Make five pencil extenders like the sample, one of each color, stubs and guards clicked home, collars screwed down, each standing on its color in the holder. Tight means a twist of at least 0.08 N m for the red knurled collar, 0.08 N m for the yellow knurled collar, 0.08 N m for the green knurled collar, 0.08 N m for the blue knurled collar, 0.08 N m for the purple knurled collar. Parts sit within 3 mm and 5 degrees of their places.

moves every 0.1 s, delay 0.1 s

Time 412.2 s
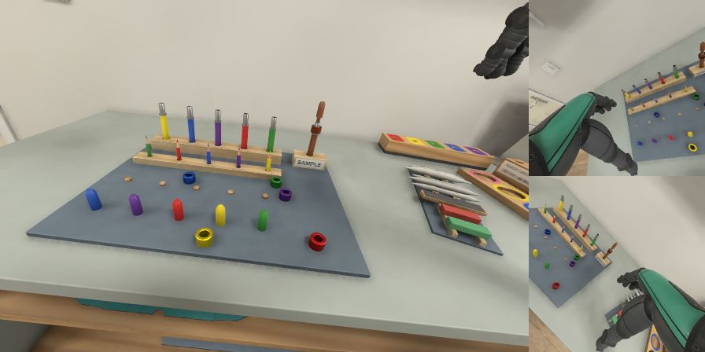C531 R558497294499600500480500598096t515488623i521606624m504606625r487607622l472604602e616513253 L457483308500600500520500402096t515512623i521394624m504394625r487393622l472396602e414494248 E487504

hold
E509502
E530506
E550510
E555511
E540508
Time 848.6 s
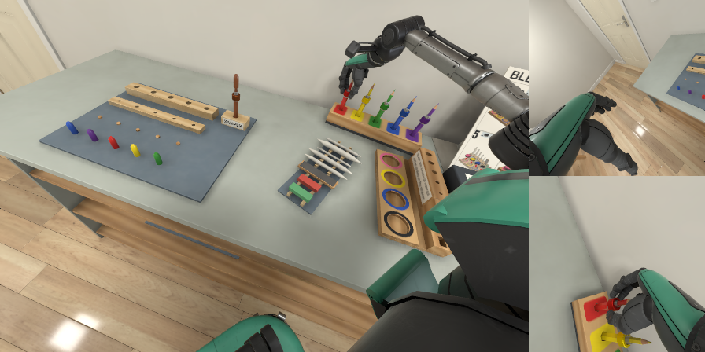C549 R574574409514599508459498591022t515529624i524565625m506565626r490541561l478539555e600534303 L384483274501600500575499434096t515512623i521394624m504394625r487393622l472396602e390494201 E468539

R503499500500453501500r500499503l501499502
R502498501500456501500r500500502l501499503e477500521
R501499501500472501500r500500502
R500498500500489501500l500500502
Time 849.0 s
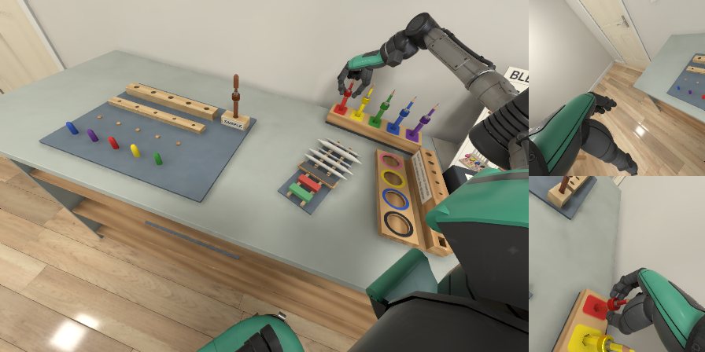C549 R575574410507599515416498555022t515528624i524565625m506565626r490539564l479539558e593534309 L384483274500600500575500434096t515512623i521394624m504394625r487393622l472396602e390494200 E468539

R500500499500498500500r500501501
Rr500501501
Rr500501501l500500501
Rt500502501i500497500m500496500
R501499500500501500500t500504500i500495500m500494499
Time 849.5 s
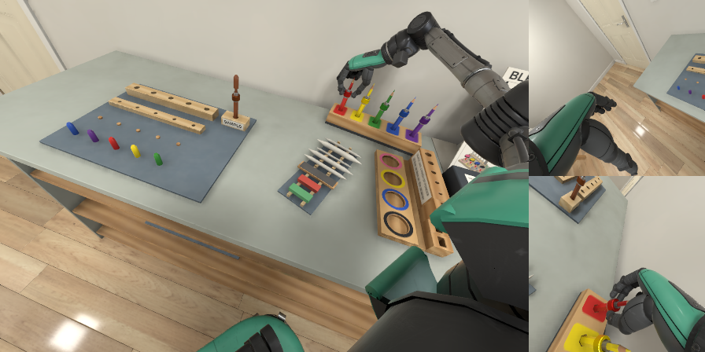C549 R575574410507599515415498553022t515528624i524565625m506565626r490540565l479539559e593535310 L384483274500600500575499434096t515512623i521394624m504394625r487393622l472396602e390494200 E468539

R501499499500505500500i499495500
R500499499500521500500t500501500i499494500m500499500
R499499500500537500500i500494500
R499499500500545501500t500503499i500499499m500498499
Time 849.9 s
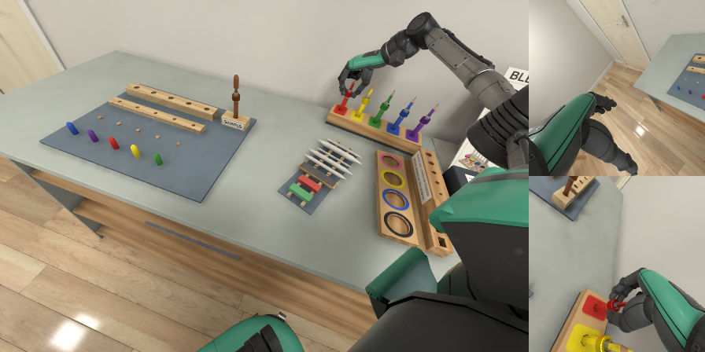C549 R575574410510599513428498569017t515529625i524560626m506563626r490540566l478539560e598534305 L384483274500600500575499434096t515512623i521394624m504394625r487393622l472396602e390494200 E468539

R499500500500546501500t501508498i499498499m500495498r500500499l500501499
R499500501500547501500t501513497i499497498m500492497r500500497l501500497
R498500501500551501500i499495498l501501497
R499499501500555500500t501511497r500500497
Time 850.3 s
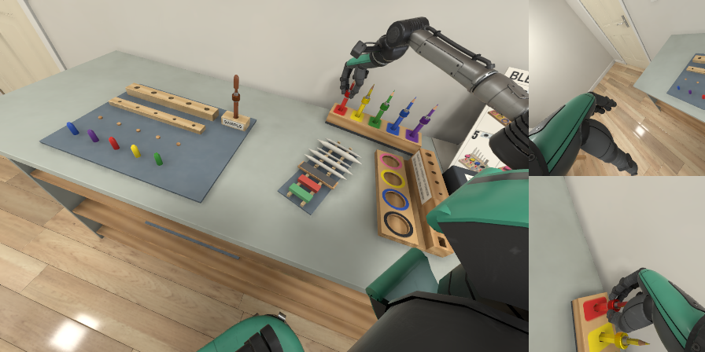C549 R575574410513599503487498599015t515532624i524560625m506563626r490540564l479539558e599534305 L384483274500600500575499434096t515512623i521394624m504394625r487393622l472396602e390494200 E468539

R499499501500558500500r500500497l501501498e470501526
R499499502500560500500l500500498
R499498501500556500500m499491496r500500497l500500498
R499498500500549500500
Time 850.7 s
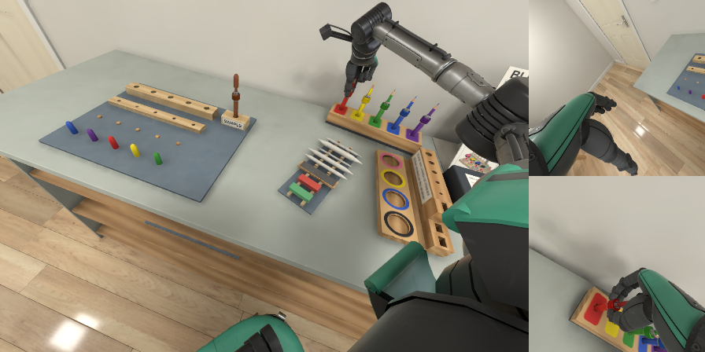C549 R574574410509599493564500577015t515532624i524560625m506563626r490540561l479540555e584534316 L384482274500600500575499434096t515512623i521394624m504394625r487393622l472396602e390494200 E468539

R500498499499543500500r500501497l500501498
R500498498499529500500
hold
Rt501510497m500492497r500501498l500501498
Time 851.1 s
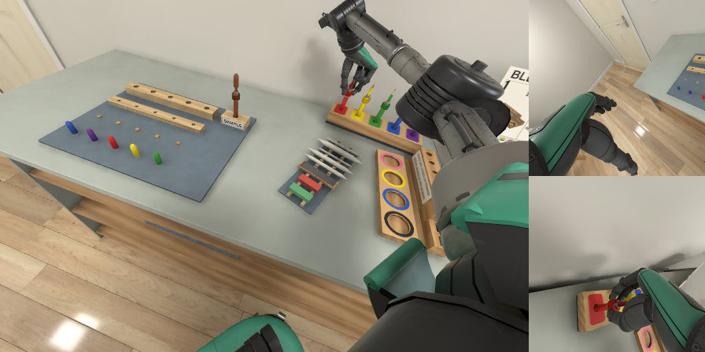C549 R574574410504599489593501535014t515532624i524560625m506562626r490541558l479541553e568533322 L384482274500600500575499434096t515512623i521394624m504394625r487393622l472396602e391494200 E468539

hold
Rt501508498m500494498
Rt500504499i499498499m500497499r500500501l500500501
R499499499499497500500t499500500i500501500m500501500
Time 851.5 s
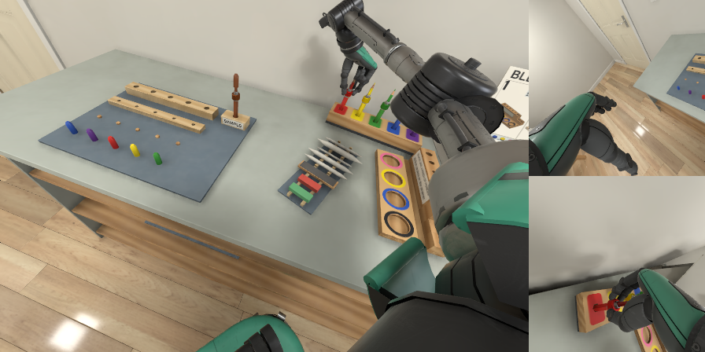C549 R574574410504599489594500535015t516532624i524560625m506562626r490542556l478542551e568533322 L384482274500600500575499434096t515512623i521394624m504394625r487393622l472396602e390494200 E468539

R499499499500483499500t500499500i500501500m500501500e525499492
R499499498500466499500t500498500i500501500m500502500
R501500497500454499500t500497500i500502500
R501501497500447499500t500497500i500502500m500503500
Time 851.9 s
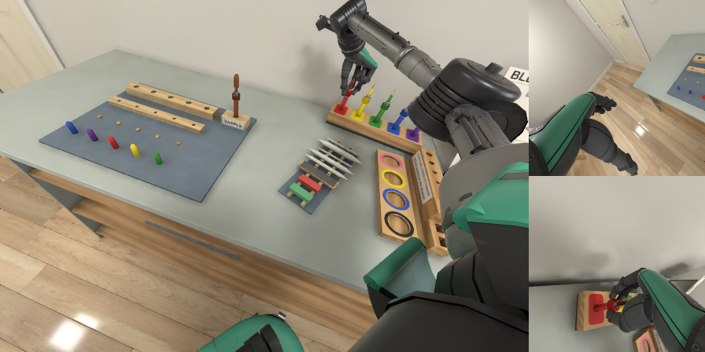C549 R574574410509599491577499563019t516530624i524562625m506565626r490541558l478541552e583534316 L384483274501600500575499434096t515512623i521394624m504394625r487393622l472396602e391494200 E468539

R500501498500442500500i500502500m500501500
R500500498500440500500
R501500498500442500500i500501500r500499501l500499501
R501499498500447500500i500501500m500500499r500500503l501498503
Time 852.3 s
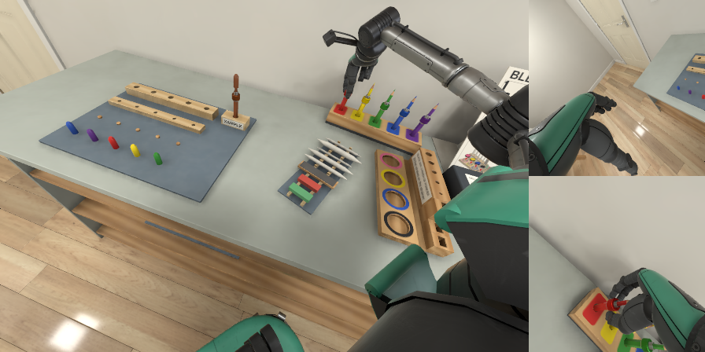C549 R574574410515599502506497600023t516527624i524564625m506566626r490541558l478541552e599534304 L384483274501600500575499434096t515512623i521394624m504394625r487393622l472396602e390494200 E468539

R502499499500451500500t499500500r500500504l500499503
R502499499500452501500i499501500r500499503l500500503
R503499500500453501500r500500502l500500503
R503499501500455501500r500500502l500500502
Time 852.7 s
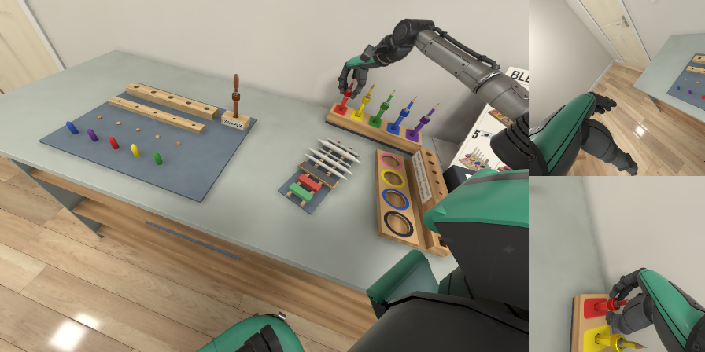C549 R575574409512599511439498579024t515527624i524565625m506566625r491540562l478540556e598534305 L384483274500600500575499434096t515512623i521394624m504394625r487393622l472396602e390494201 E468539

R501499500500470501500r500500502l500500502e481499517
R499499500500487501500
Rr499500502
R500500499500500500500r499500503l501499502
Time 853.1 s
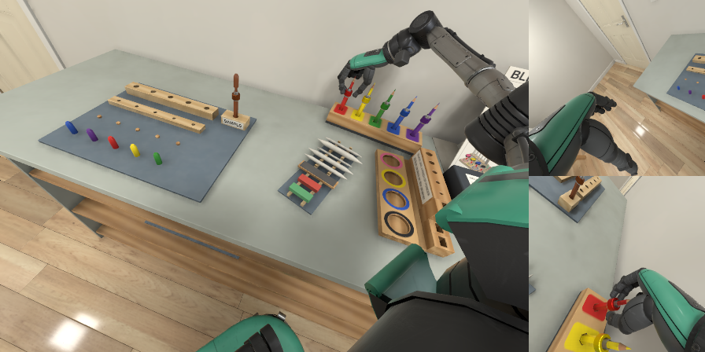C549 R575574410506599515415497553024t515527624i523566625m506566625r491540564l478540558e593534309 L384483274500600500575499434096t515512623i521394624m504394625r487393622l472396602e391494200 E468539

Rr500500502l501499501
hold
hold
R500499500500501500500t500503500i500498500m501498500
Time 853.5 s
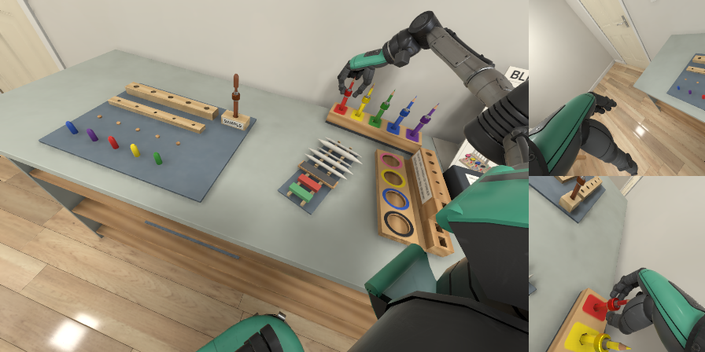C549 R575574410506599515415497553024t515527624i523566625m506566625r490540566l479539559e593534309 L384482274500600500575499434096t515512623i521394624m504394625r487393622l472396602e390494200 E468539

R499499500500505500500t500506500i500495500m501496500
R498499500500521500500i500495500m500496500
R498500500500537500500t500505500i500495500m500495500
R498500500500545501500t501503499i500499499m500499499
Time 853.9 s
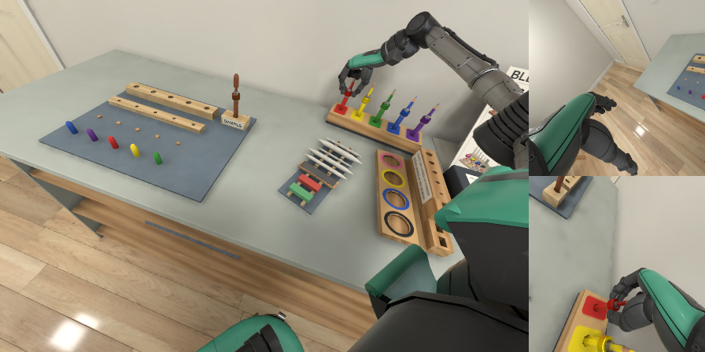C549 R575574410510599512434498575017t514531625i524562626m506563626r490540566l479539559e598534305 L384482274500600500575499434096t515512623i521394624m504394625r487393622l472396602e390494200 E468539

R498499500500546501500t502507498i499497499m500497499r500500499l500500499
R498500501500547501500t502511496i499496498m499495497r500500497l500500497
R499499502500552500500t501511497m499493498l501500497
R499499502500557500500i499495499m500492497r500500497
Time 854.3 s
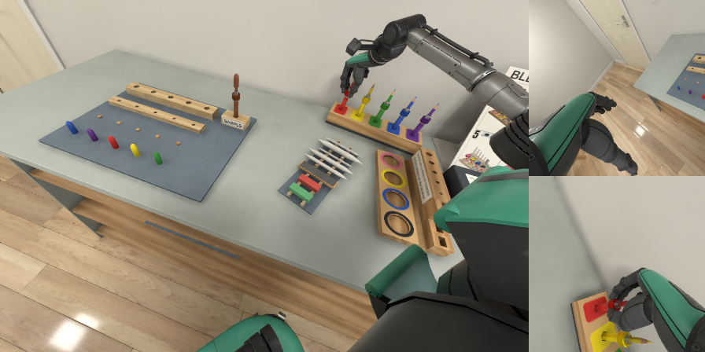C549 R574574410514599502497498600015t515533624i523561625m506564625r490540563l479539557e598534304 L384482274500600500575499434096t515512623i521394624m504394625r487393622l472396602e390494200 E468539

R499498502500560500500r500500497l501501498e467500527
R499498501500561500500l500500498
R500498500500556500500r500500497l500500498
R500499500499549500500r500500497l500500498
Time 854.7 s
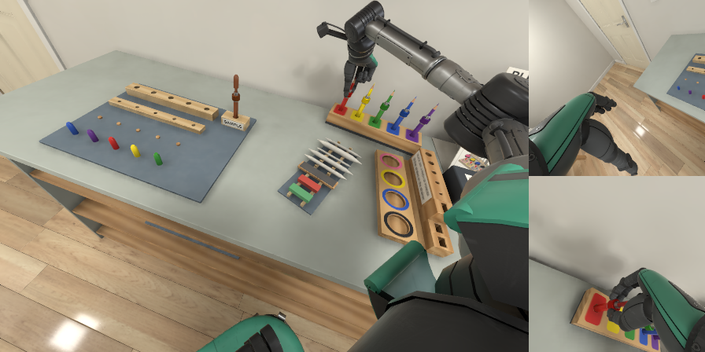C549 R574574410509599492572499569015t515533624i523560625m507563625r491540561l479539555e583534316 L384483274500600500575500434096t515512623i521394624m504394625r487393622l472396602e390494200 E468539

R500498499499542500500
R499498498499527500500r499501497l500501498
hold
hold
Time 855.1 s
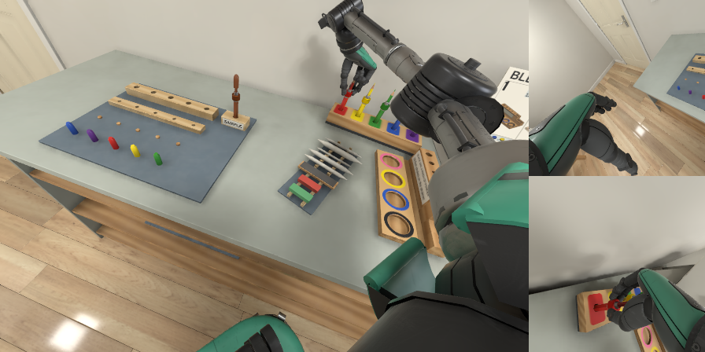C549 R574574410504599488594501535015t515533624i523561625m507564625r490541557l479540552e567533323 L384483274500600500575499434096t515512623i521394624m504394625r487393622l472396602e390494200 E468539

Rm499493497r500501499l500501499
R499499498t500508498i500497499m499495498
R499499498499499500500t500503499i500499499m500498499
R499499498499495500500t500499500i500501500m501500500r500499500l500499501
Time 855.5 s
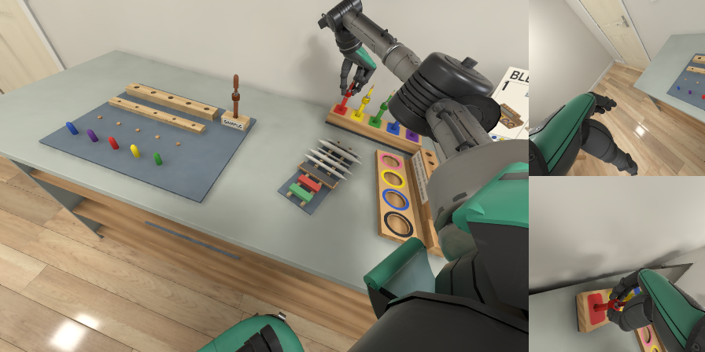C549 R574574410504599488593500536015t516533624i524561625m506564625r490542556l478541551e567533323 L384483274500600500575499434096t515512623i521394624m504394625r487393622l472396602e390494200 E468539

R499499498500480500500t500498500m501501500e532499490
R499500498500465499500t500498500i499502500m500502500
R500501497500455499500t500497500i500502500m500502500
R500500498500447499500i500502500m500503500
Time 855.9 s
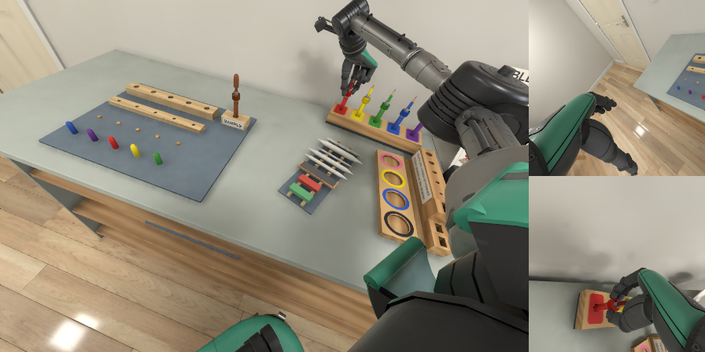C549 R574574410511599492570498572021t516530624i523564626m507566626r490541557l478540552e583534316 L384483274501600500575499434096t515512623i521394624m504394625r487393622l472396602e390494200 E468539

R500500498500442500500m500501500
R501500497500440500500t500499500i500502500m500499500r500500502l501500501
R502500497500442500500i500501500l500500502
R502500498500447500500t499499500m499499500r500501505l500500503
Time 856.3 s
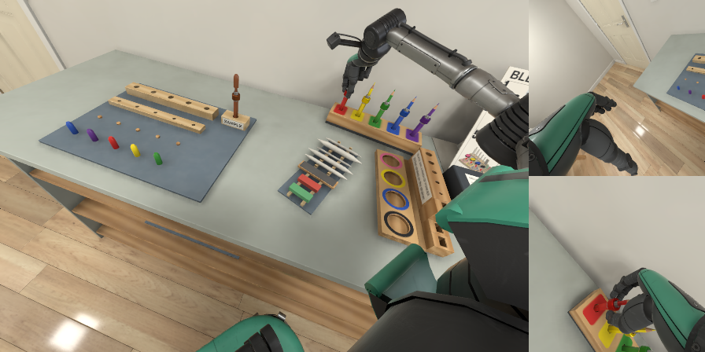C549 R574574409515599504493497600023t516528624i523566626m507566626r490540558l478540553e599534304 L384483274501600500575499434096t515512623i521394624m504394625r487393622l472396602e390494201 E468539

R502499500500451501500r500500504l500499502
R503499501500453501500l500500502
R503499501500453500500r500500502
R502498500500456500500r500500502l501500502
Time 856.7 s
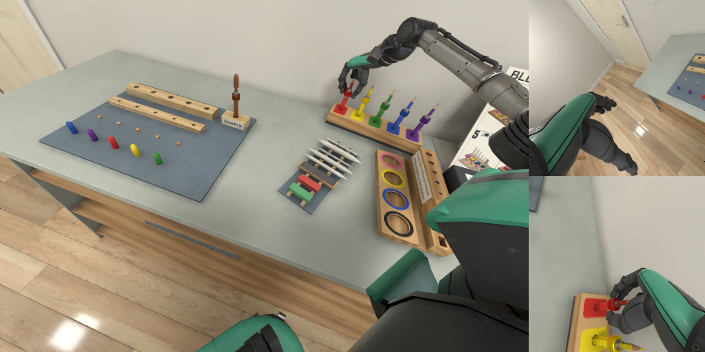C549 R575574410511599513431498573024t515528624i523566626m506566626r490541562l478540556e598534305 L384483274500600500575500434096t515512623i521394624m504394625r487393622l472396602e390494201 E468539

R500498500500472501500r500500502
R499499500500489501500r500500502
Rr500500502l500500502
hold
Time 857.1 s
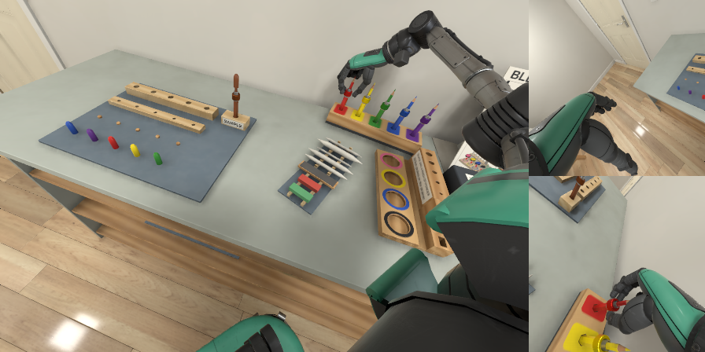C549 R575574410507599516415497553024t515528624i523566626m506566626r490541565l479540558e593535309 L384483274500600500575499434096t515512623i521394624m504394625r487393622l472396602e390494200 E468539

hold
hold
R500501500500501500500t500505500i500494500m500494500l500499501
R500501499500505500500
R500501499500521500500t500505500i500494500m500494500
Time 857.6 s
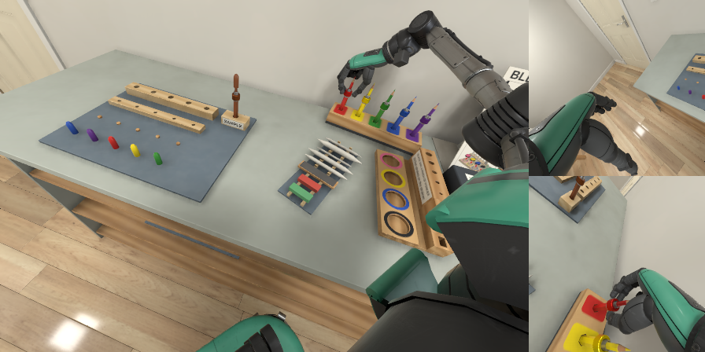C549 R575574410507599516416497554019t515530624i523563626m506564626r490541566l478539559e594535308 L384483274500600500575499434096t515512623i521394624m504394625r487393622l472396602e390494200 E468539

R499500500500537500500t500501499i500498499m500498499
R498500500500545501500t501506498i500497498m500497498l501500499
R498500500500546501500t502510497i499495498m500495497r500500497l501501498
R498500501500547501500t502513496i499494498m500493497l501501497
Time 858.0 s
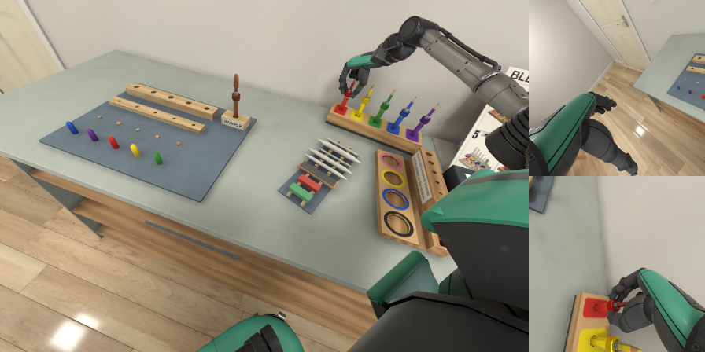C549 R575574410512599509454497589016t514530624i524561625m506562626r490541566l479539559e600534303 L384483274500600500575499434096t515512623i521394624m504394625r487393622l472396602e390494201 E468539

R499499501500551500500t502512497r500500497e491496510
R499499501500555500500r500500497l501500498
R499498502501558500500r500500497l500500498
R499498502500560500500l500500498
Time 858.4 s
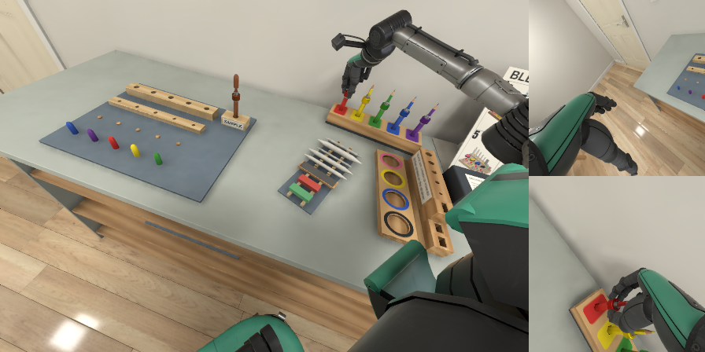C549 R574575410513599498527498596015t514532624i524561625m507562625r490541562l479540556e593533309 L384483274500600500575500434096t515512623i521394624m504394625r487393622l472396602e390494200 E468539

R499498501500556499500t502511497r500500497l500500498
R499498500499548499500
R499499499499542500500r500501497l500501498e446493524
R499498498499529500500
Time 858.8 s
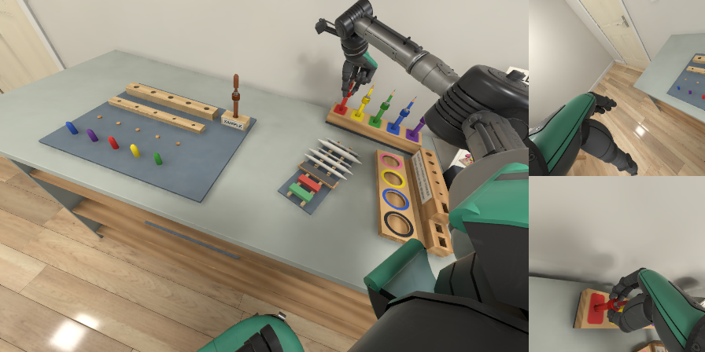C549 R574575410506599489586500552015t515532624i524561625m507562625r490540559l479540554e573533321 L384483274500600500575500434096t515512623i521394624m504394625r487393622l472396602e390494200 E468539

R499497498500513499500
Rt502510497r499501499l500501498
hold
R499498498499500500500t501509498
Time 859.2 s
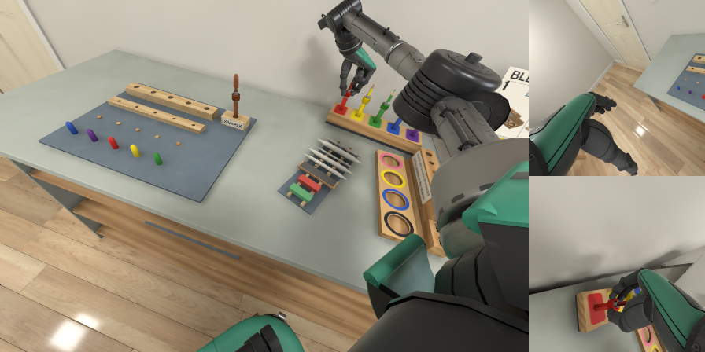C549 R574575410505599488594500535015t516532624i524561625m507562626r490542557l478541552e568532322 L384483274500600500575499434096t515512623i521394624m504394625r487393622l472396602e390494200 E468539

Rt500504499i499497499m500497499l500500501
R499498499499498500500t499500500i500501500m500501500r501499500
R499499499500485500500t499499500m500501500
R499499498500468499500t500498500i500501500m500502500
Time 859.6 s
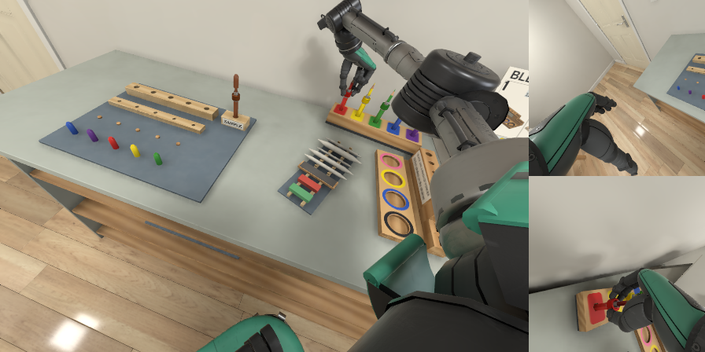C549 R574575410505599488592500538017t516531624i524563626m507564626r490542557l478541552e571532321 L384483274500600500575499434096t515512623i521394624m504394625r487393622l472396602e390494200 E468539

R500499498500457499500t500497500i500501500m500502500
R500500498500449499500i500501500
R500501498500444499500
R501501498499441500500
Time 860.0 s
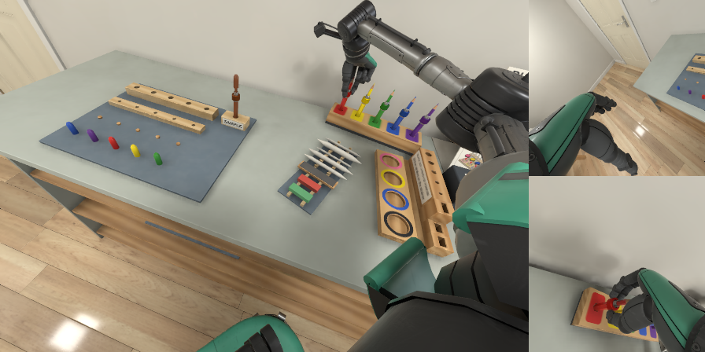C549 R574575410514599495550497587022t515529624i525565626m507566626r491541557l478541552e592534310 L384483274501600500575499434096t515512623i521394624m504394625r487393622l472396602e390494200 E468539

R501500498499442500500
R502499498500446500500
R503499499500450501500i500501500r500500501l500499501
R503499500499453501500
